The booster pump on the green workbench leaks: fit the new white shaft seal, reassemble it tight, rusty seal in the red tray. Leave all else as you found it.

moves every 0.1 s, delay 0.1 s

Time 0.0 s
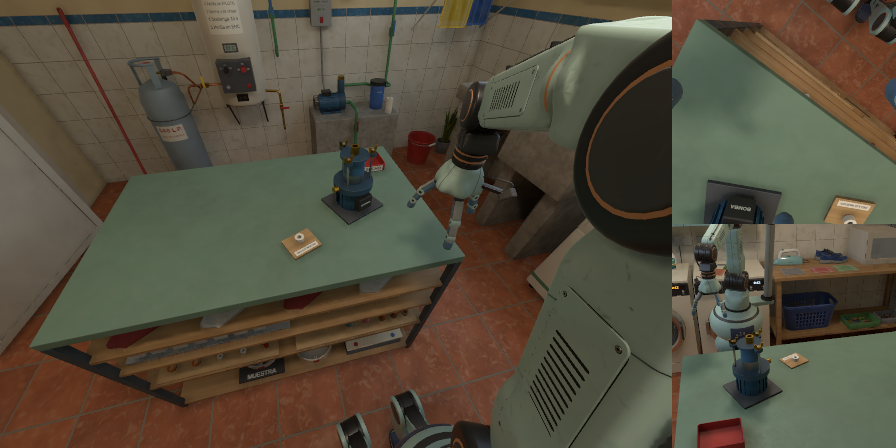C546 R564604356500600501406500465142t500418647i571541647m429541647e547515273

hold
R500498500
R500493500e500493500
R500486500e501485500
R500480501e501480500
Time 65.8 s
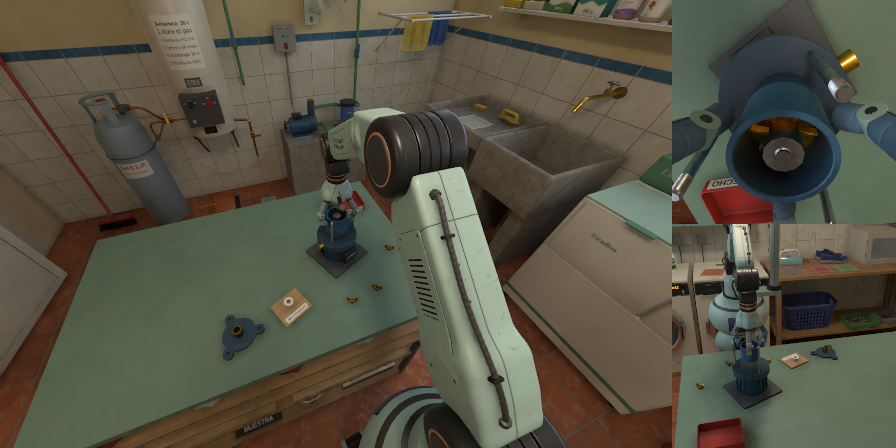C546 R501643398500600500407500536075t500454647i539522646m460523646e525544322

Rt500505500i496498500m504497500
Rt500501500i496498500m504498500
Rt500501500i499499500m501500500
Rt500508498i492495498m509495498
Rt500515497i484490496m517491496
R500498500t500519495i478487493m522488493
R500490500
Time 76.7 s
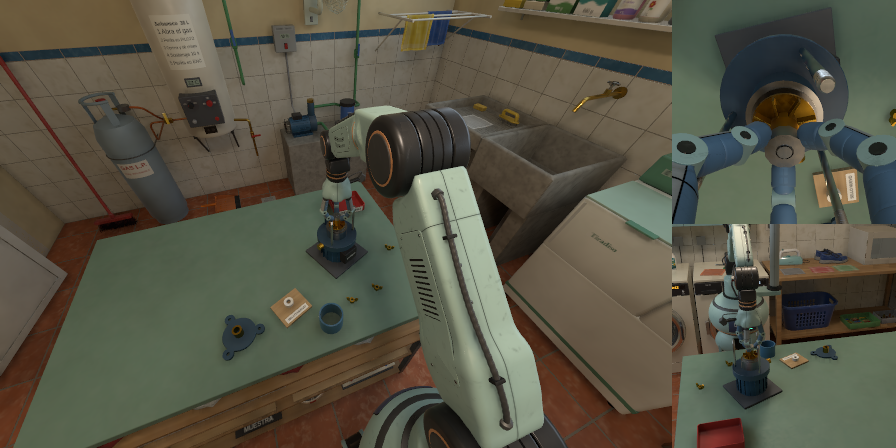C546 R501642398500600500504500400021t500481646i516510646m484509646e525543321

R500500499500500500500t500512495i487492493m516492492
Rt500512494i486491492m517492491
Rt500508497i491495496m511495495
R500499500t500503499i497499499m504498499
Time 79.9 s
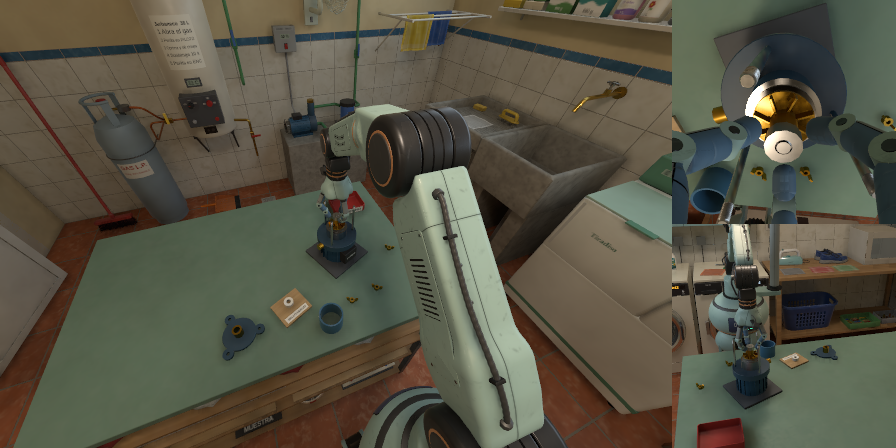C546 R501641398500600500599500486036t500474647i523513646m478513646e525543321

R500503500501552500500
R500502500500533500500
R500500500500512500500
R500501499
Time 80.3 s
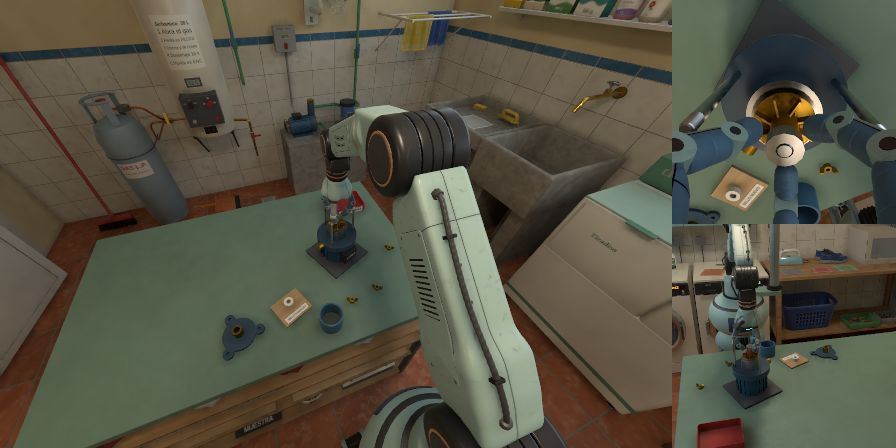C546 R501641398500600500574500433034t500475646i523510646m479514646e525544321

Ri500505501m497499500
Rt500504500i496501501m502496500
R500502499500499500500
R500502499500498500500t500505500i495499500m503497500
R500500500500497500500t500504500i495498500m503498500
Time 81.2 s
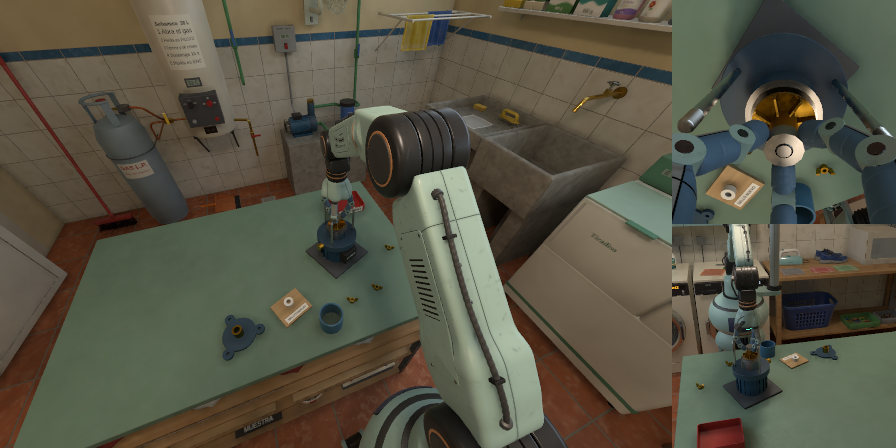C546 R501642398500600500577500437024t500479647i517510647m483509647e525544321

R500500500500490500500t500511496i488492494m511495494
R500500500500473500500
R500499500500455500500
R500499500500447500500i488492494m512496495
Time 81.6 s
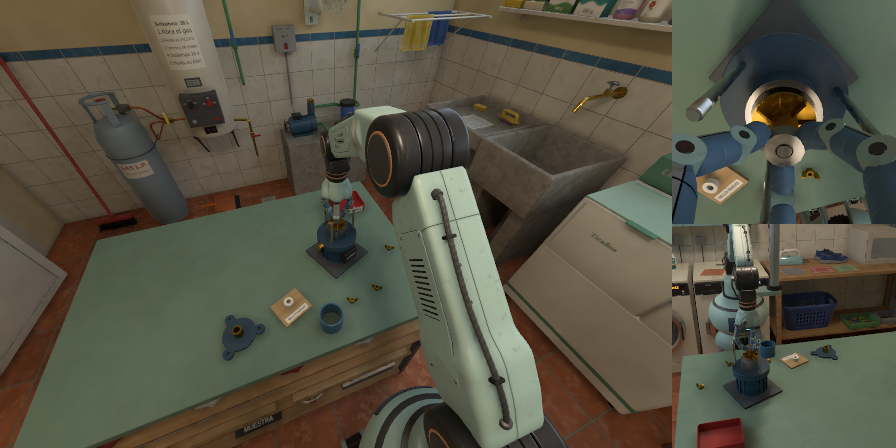C546 R501642398500600500589500455022t500481646i516510646m483508646e525544321

R500499500500445500500t500510496i487490493m513495494
R500499500500445501500t500511495i485489492m515494493
R500499500500445501500t500512494i485489491m516493491
R500499500500445500500
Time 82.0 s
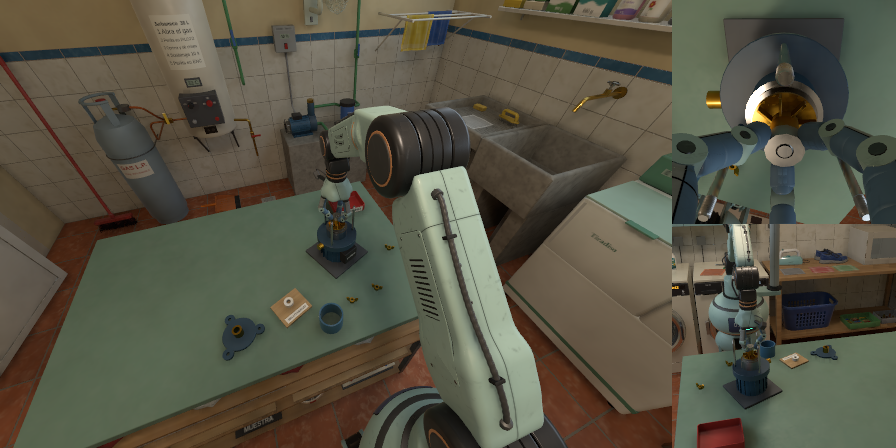C546 R501642398500600500594500533021t500481646i516510646m483508646e525543321

R500499500500446500500
R500499501500445500500
R500499501500446500500i485488491m516494492
R500499500500446500500
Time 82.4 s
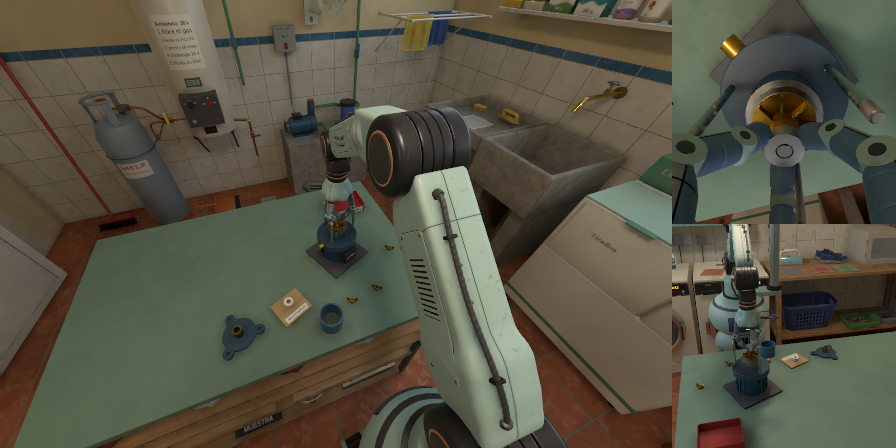C546 R501642398500600500539500592021t500481646i516510646m484508646e525543321

R500499500500446500500
R500499500500445500500
R500499500500445500500
R500499500500446500500i486488491m516495492
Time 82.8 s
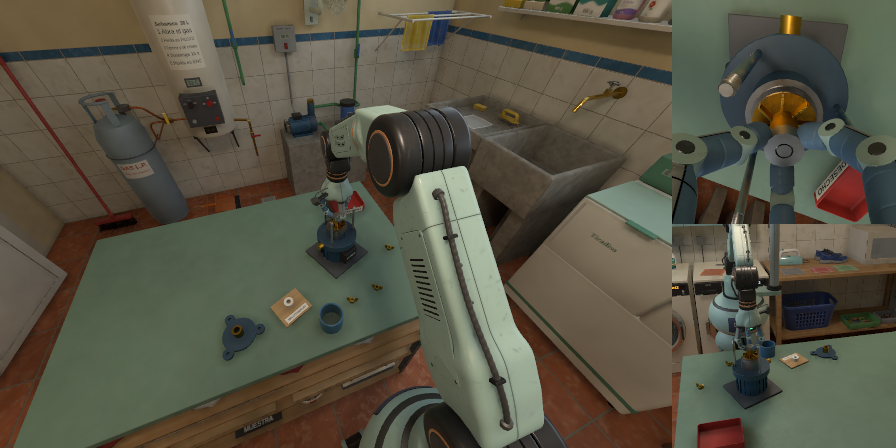C546 R501642398500600500459499591021t500481646i516510646m484508646e525543321

R500499500500445500500
R500499500500445500500
R500499500500445500500
R500499500500445499500
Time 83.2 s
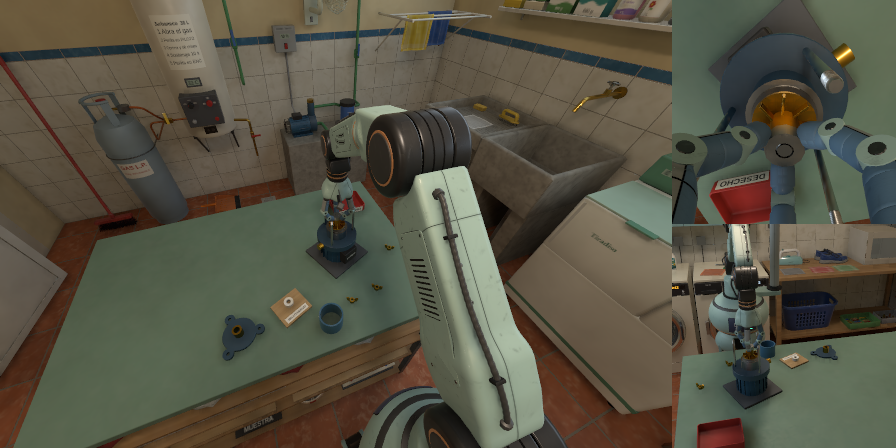C546 R501642398499600500405499532021t500481646i516509646m484508646e525543321

R500499499500445499500
R500499499500446500500
R500499499500445500500
R500499499500446500500
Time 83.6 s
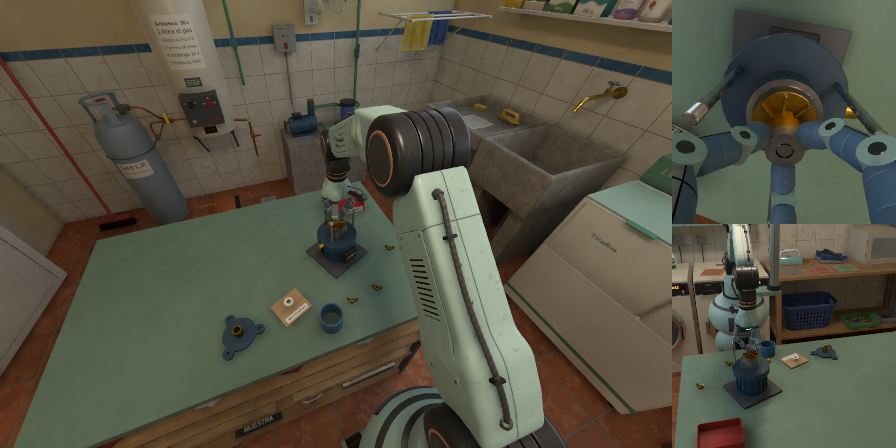C546 R501642398500600500413500451021t500481646i516510646m484508646e525543321

R500499499499446500500
R500499500499445500500
R500499500500449500500
R501499499500467500500i485488491m516495492
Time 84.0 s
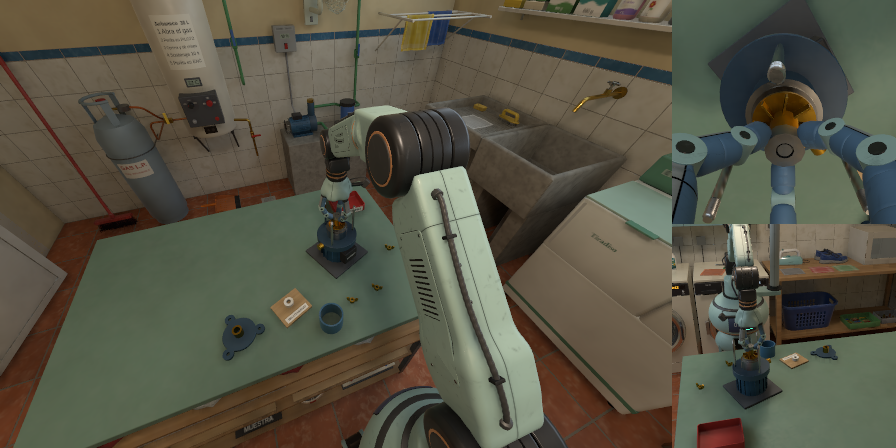C546 R501642398500600500475500403021t500481646i516510646m484508646e525544321

hold
Rt500510495i487489492m515496493
Rt500512495i485488491m517495492
Rt500509496i489491494m513496494
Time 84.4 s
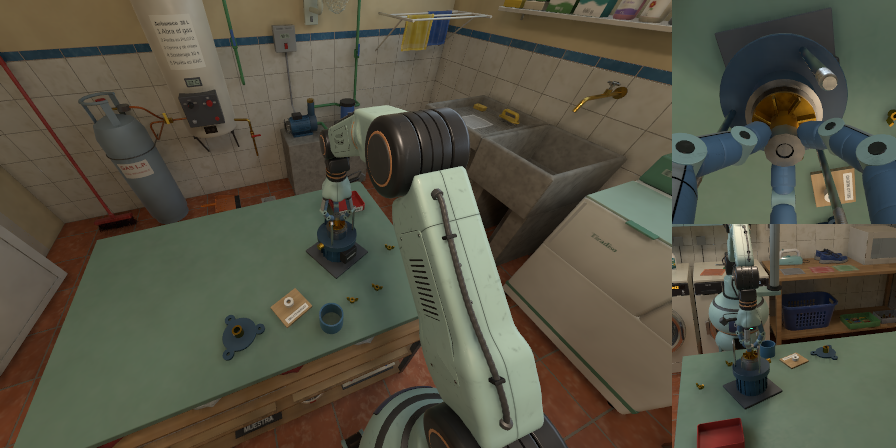C546 R501642398500600500504500400021t500481646i516509646m484509646e525544321

Rt500503499i496497498m504499498
R501498500t500499500i501501500m499501500
R501497500t500497500i503502500m497502500
R500497500500504500500t500495500i504502500m496502500
R500498500500523500500t500494500i505503500m495503500
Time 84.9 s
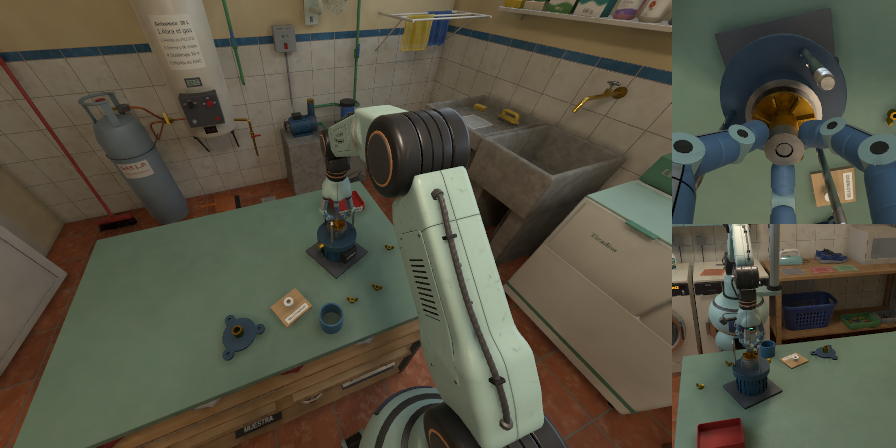C546 R501641398500600500504500400026t500479646i518510646m482510646e525543321

R500499500500544500500t500496500
R500500500501554500500
R500500500501556500500
R500500500500556500500
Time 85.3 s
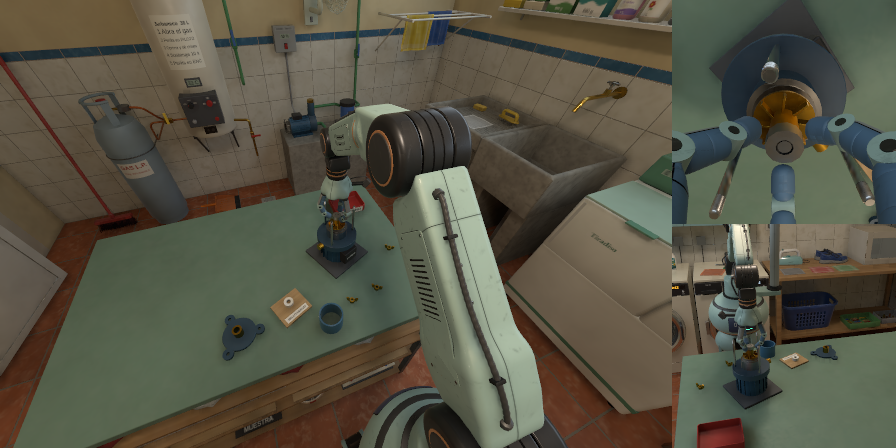C546 R501641398500600500451500413036t500474646i522513646m477512646e525543321

R500500500500556500500
R500500500500556500500
R500500500500556500500
R499501500500556500500
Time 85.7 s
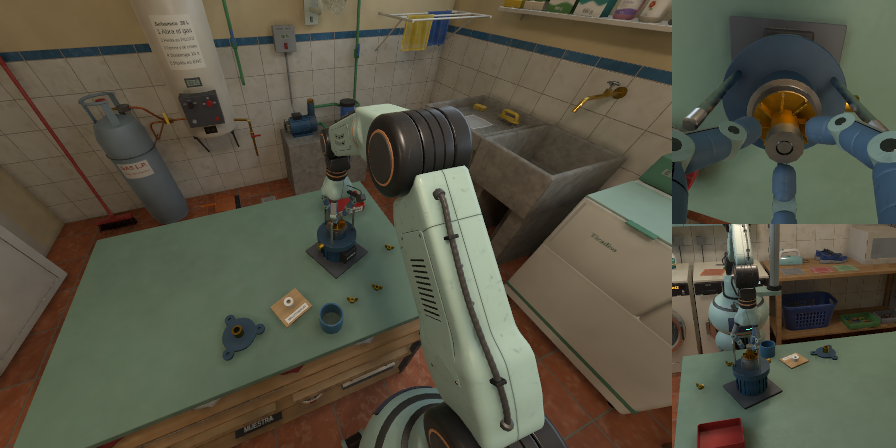C546 R502640398500600500402500479035t500474646i522511646m478513646e525543321

R499500500500556500500
R500499500500555500500
R500500500500557500500
R500500500500556500500
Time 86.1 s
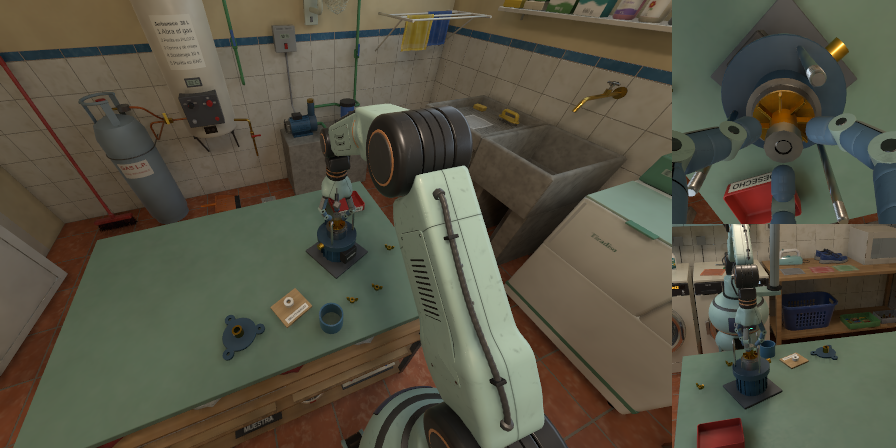C546 R501640398500600500420500559036t500474646i523513646m477513646e525543321

R500500500500555500500
R500500500500555500500
R500500500500556500500
R500500500500556500500
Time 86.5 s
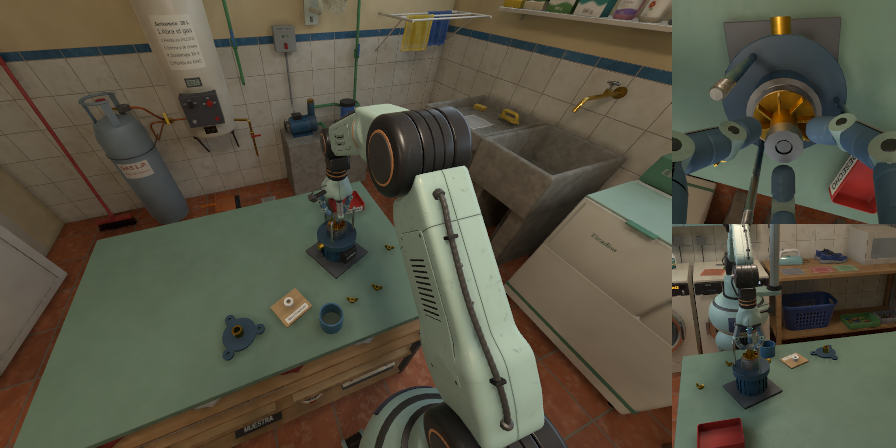C546 R501640398500600500491500600036t500474646i523513646m477513646e525543321

R500500500500557500500
R501501501500556500500m499501501
R500500501500557500500
R500500500500556500500
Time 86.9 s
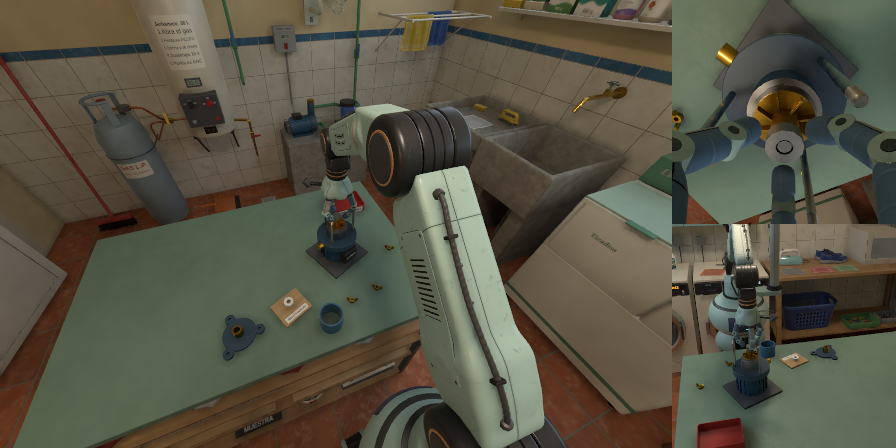C546 R501641398500600500569500572036t500474646i522513646m477513646e525543321

R500500499500555499500
R500500500500555499500
R500501500500555500500
R500503500501557500500
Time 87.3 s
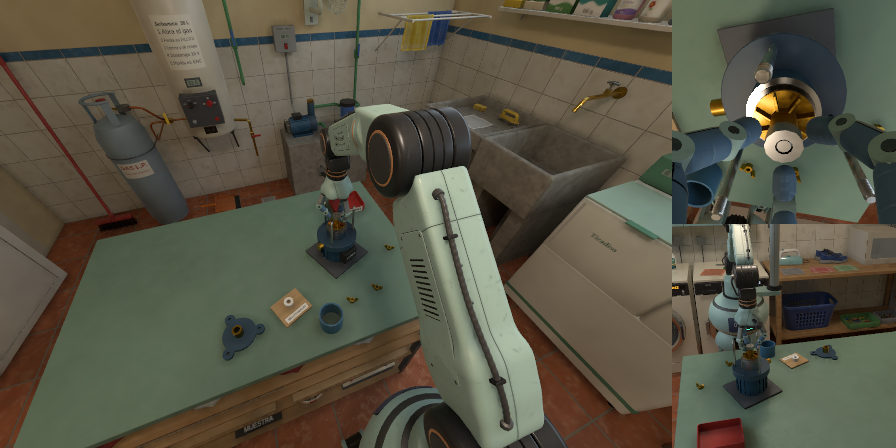C546 R501640398500600500600500497037t500474646i523513646m477514647e525543321

R500503500501553500500
R500502500500533500500
R500500500500512500500
R500501499m498498500
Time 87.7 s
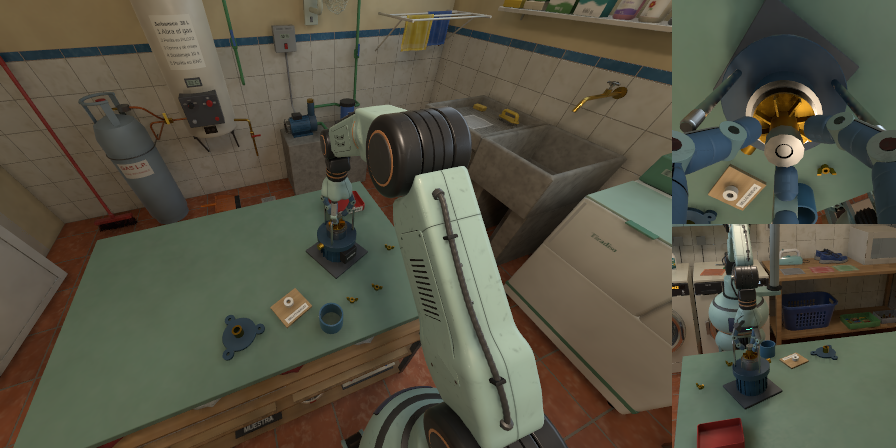C546 R501641398500600500575500433035t500474646i523510646m479515647e525543321

Ri500504501
Rt500504501i495501501m503496500
R500501499500499500500
R500501499500497500500t500505500i495499500m504497500
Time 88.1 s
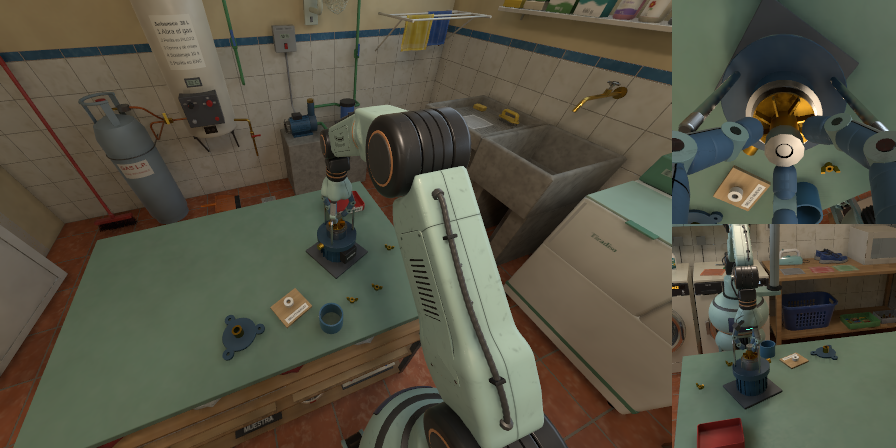C546 R501641398500600500574500432031t500476647i520511647m480512646e525543321

R500500500500497500500t500506500i495497500m504498500
R500500501500497500500t500506500i495497500m504498500
R500500500500496500500t500501499i498499499m501499499
R500500500500496500500t500505497i493495496m507496496
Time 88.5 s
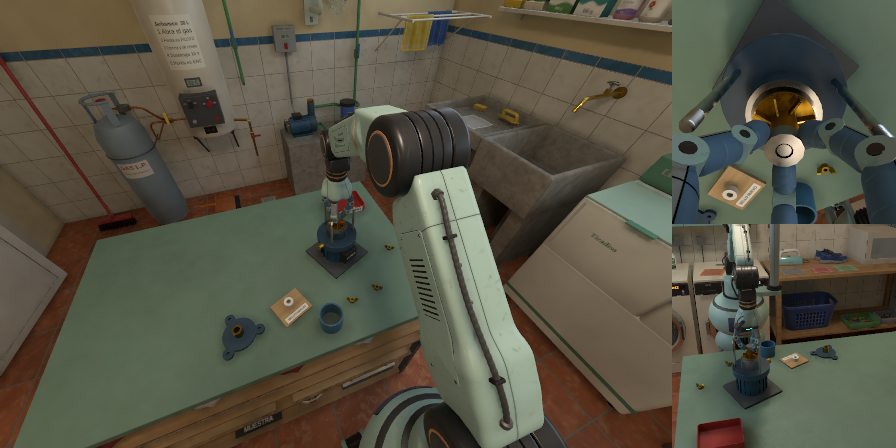C546 R501641398500600500577500436024t500480648i517510648m483510647e525543321

R500500500500495500500t500510495i487491492m514492493
R500500500500490500500t500514494i483489490m517491491
R500499500500473500500t500513494
R500499500500455500500m516493492
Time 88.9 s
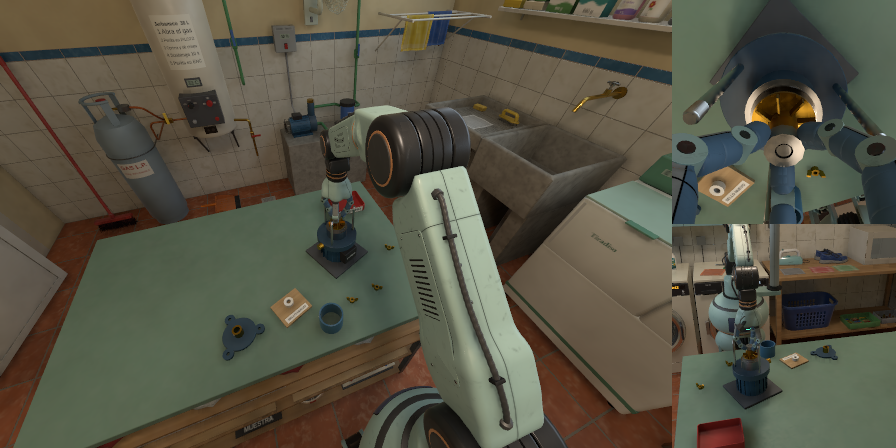C546 R501642398500600500585500448021t500481646i516510646m484508646e525543321

R500499500500447500500
R500499500500446500500
R500499500500446501500
R500499500500445501500
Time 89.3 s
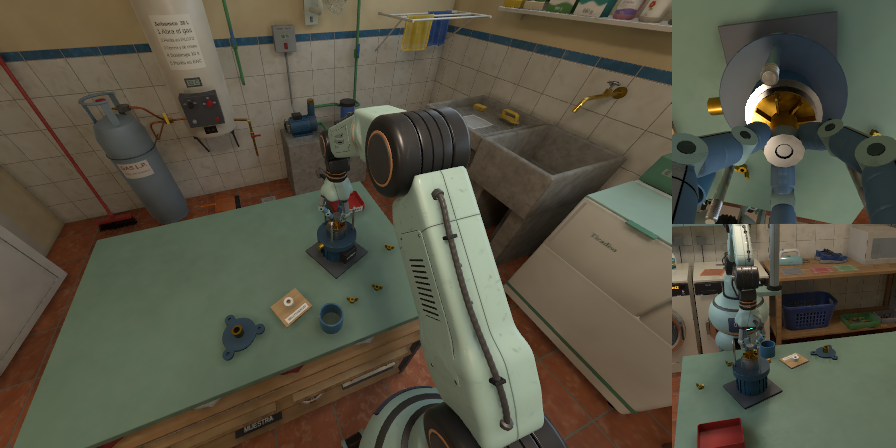C546 R501642398500600500597500523021t500481646i515510646m484508646e525543321

R500499500500444500500
R500499500500445500500
R500499500499446500500
R500499500500446500500i485489491m517494492
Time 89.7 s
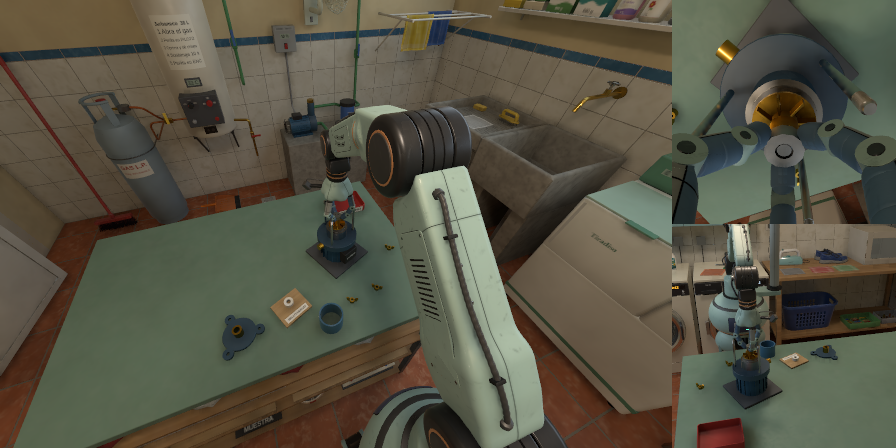C546 R501642398500600500548500588021t500481646i515510646m484508646e525543321

R500499500500446500500
R500499500500445500500
R499499500500446500500
R500499500500446500500
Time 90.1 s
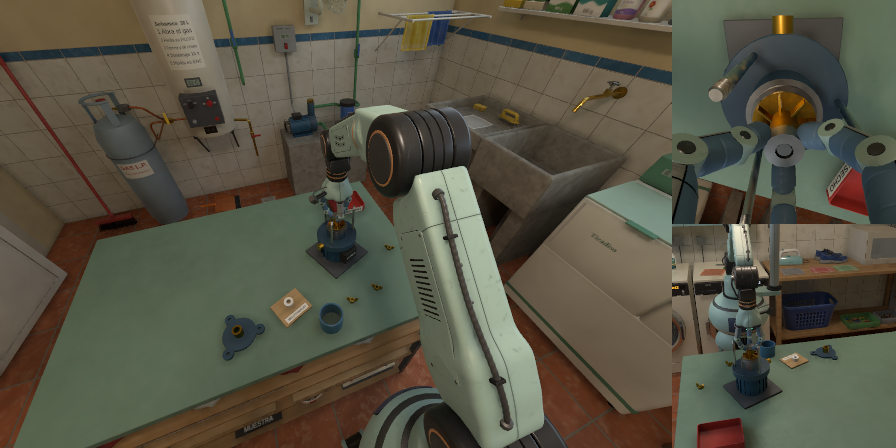C546 R501642398500600500468500595021t500481646i516510647m484509646e525543321

R500499500500445500500
R500499500500444500500
R500499500499445500500
R500499500499446500500
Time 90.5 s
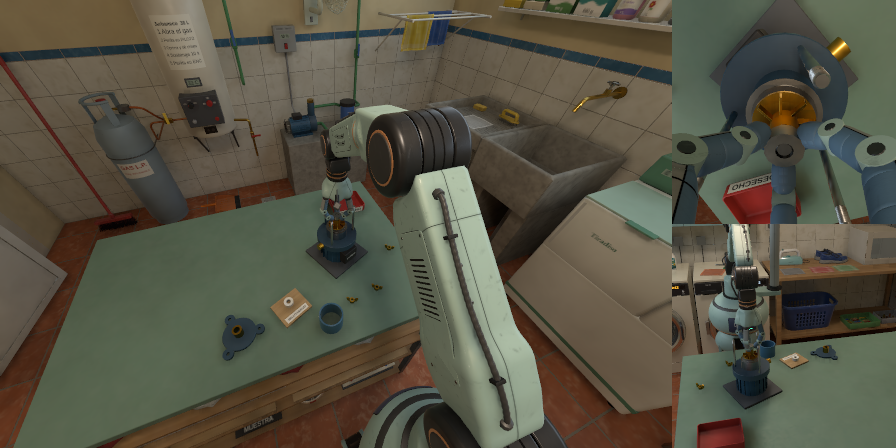C546 R501641398500600500409500541021t500481646i516510647m484509646e525543321

R500499499500446500500
R500499499500445500500
R500499499500445500500
R500499499500445500500
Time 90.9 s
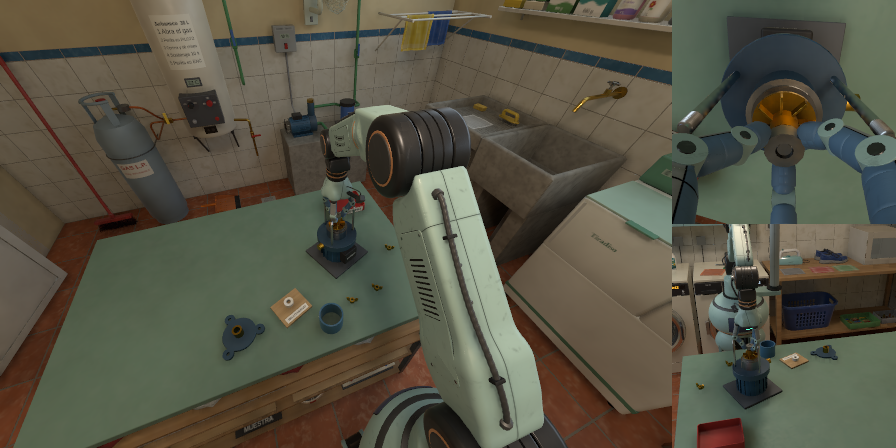C546 R501641398500600500408500462021t500481646i516510647m484509646e525543321

R500499500500444500500
R500499500500445500500
R500499500500446500500
R500499500500448500500
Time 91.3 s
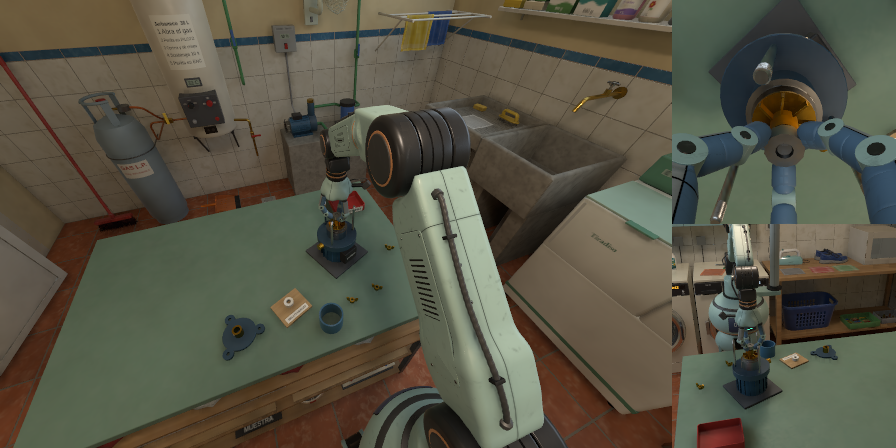C546 R501641398500600500465500406021t500481646i516510647m484509646e525543321

R501499500500467500500
hold
hold
hold
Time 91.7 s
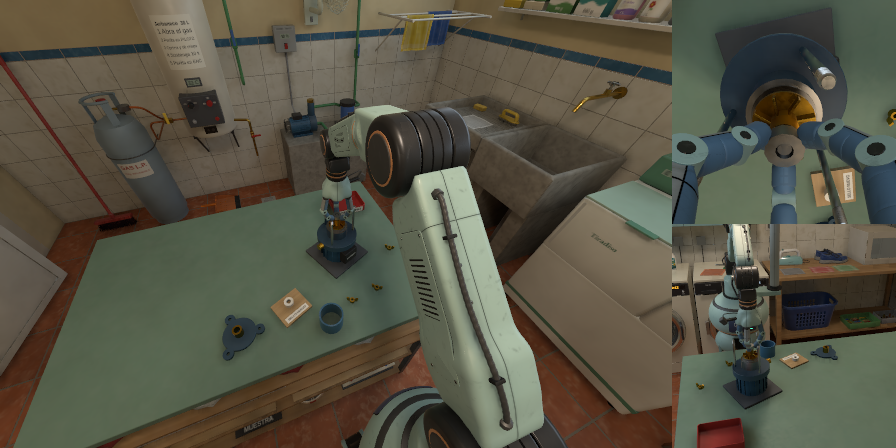C546 R501641398500600500504500400021t500481646i516510647m484509646e525543321

R500499500t500506498i492494496m509497496
R500498500t500501500i499500500m501500500
R501497500t500498500i502501500m498501500
R501497500500504500500t500496500i503502500m497502500
R500498500500523500500t500493499i506503499m495503499
R500499500500544500500m495503500
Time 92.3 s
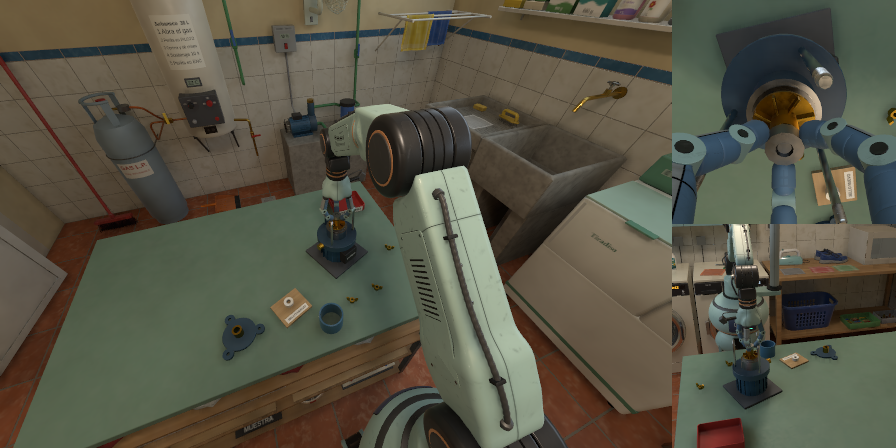C546 R501640398500600500502500400026t500479647i518511647m481511647e525543321

R500500499500554500500t500497500
R500500499500556500500i502500500m499501500
R500500500500556500500
R500500500500557500500
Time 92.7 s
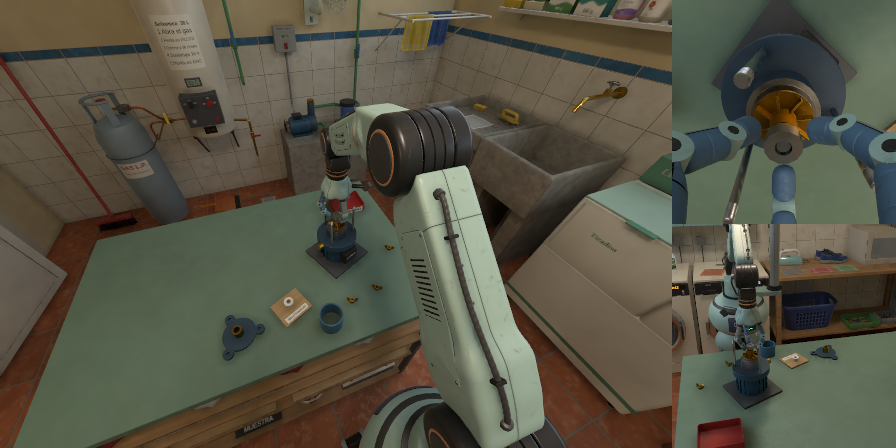C546 R501640398500600500434500425037t500473646i523514646m477513646e525543321

R500500500500555500500
R500500500500555500500
R499500500500557500500
R499500500500556499500
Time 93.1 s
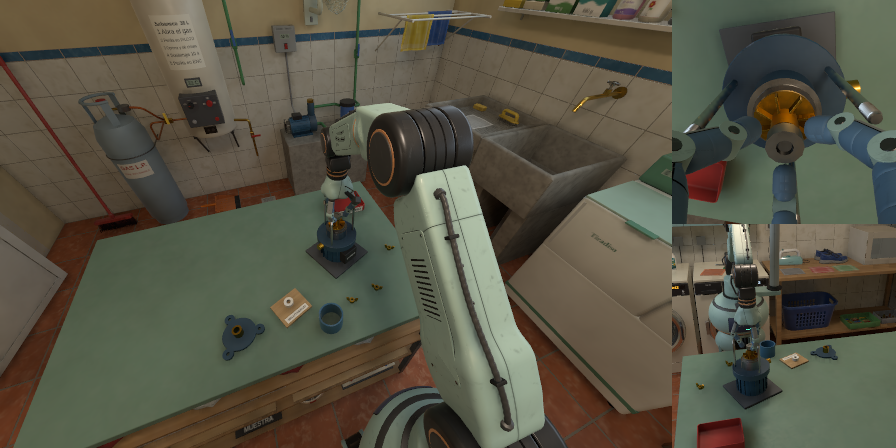C546 R501640398499600500400499501036t500474646i523512646m478513646e525543321

R500500500500556500500
R500500500500556500500
R500500500500557500500
R500500500500556500500
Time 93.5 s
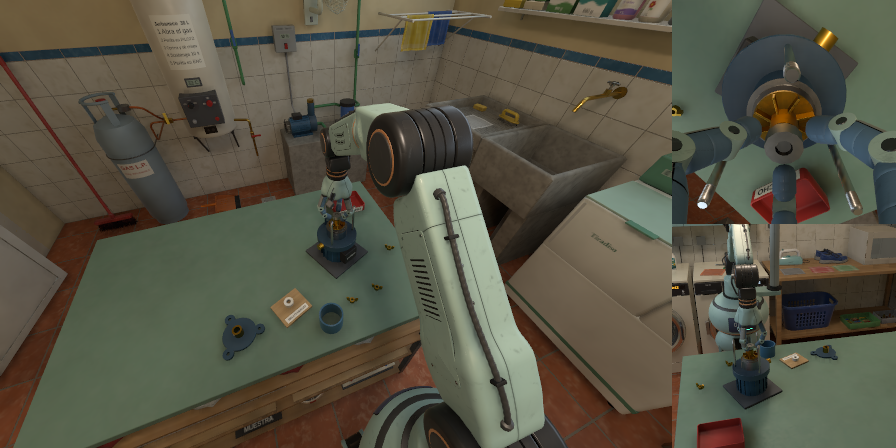C546 R501640398500600500434500575036t500474646i523513646m478513646e525543321

R500500500500555500500
R500500500500556500500
R500500500500556500500
R500500500500557500500
